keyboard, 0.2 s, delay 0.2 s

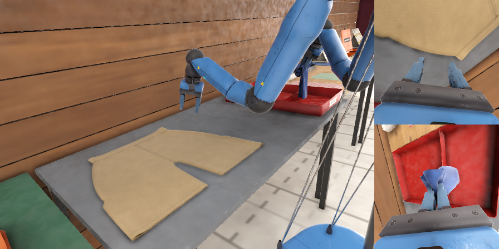R 623 232 1372, -12 86 49, 70 43 -58, 11. L -16 325 1053, -18 97 17, -95 -21 22, 60. Base. Camera 458, -3 36 93, 100 8 0

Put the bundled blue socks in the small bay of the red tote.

R> d4 f12 w3 k2 l1 x5
